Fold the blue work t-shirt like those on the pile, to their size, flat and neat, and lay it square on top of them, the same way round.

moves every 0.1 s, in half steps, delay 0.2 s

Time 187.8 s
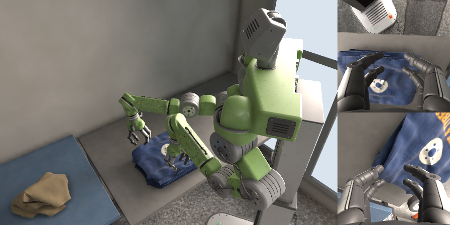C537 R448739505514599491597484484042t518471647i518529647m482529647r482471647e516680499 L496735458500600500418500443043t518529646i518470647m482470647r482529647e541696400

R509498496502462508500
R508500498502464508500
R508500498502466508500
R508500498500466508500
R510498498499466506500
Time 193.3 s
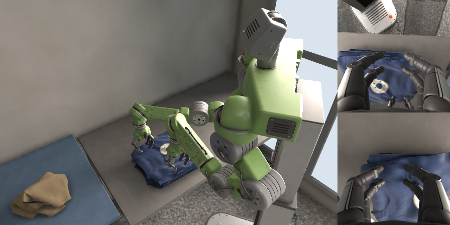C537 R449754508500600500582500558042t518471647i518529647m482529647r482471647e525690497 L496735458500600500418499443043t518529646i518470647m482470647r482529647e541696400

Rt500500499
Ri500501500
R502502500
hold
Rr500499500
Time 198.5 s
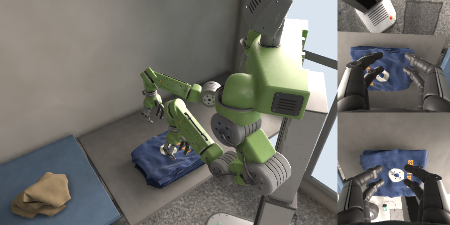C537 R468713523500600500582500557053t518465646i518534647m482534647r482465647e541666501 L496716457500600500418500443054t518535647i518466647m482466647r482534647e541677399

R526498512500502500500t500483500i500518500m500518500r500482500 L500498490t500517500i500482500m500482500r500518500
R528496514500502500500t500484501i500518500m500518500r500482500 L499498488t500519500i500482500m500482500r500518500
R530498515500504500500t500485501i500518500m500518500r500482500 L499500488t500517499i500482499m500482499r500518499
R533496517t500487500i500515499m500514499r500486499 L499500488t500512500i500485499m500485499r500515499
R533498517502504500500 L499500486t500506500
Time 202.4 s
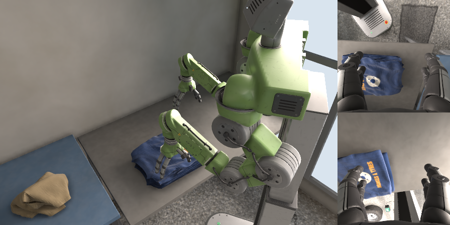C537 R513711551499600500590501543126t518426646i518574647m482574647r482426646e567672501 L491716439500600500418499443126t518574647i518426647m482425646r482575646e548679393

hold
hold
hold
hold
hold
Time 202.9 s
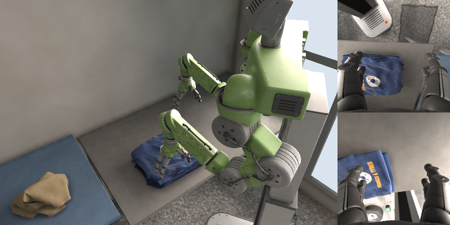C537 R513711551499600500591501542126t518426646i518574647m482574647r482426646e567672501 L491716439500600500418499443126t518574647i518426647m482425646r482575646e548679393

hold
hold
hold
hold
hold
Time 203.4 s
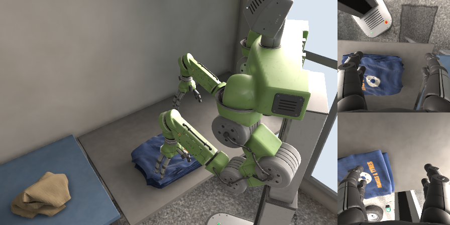C537 R513711551499600500591501542126t518426646i518574647m482574647r482426646e567672501 L491716439500600500418499443126t518574647i518426647m482425646r482575646e548679393

done
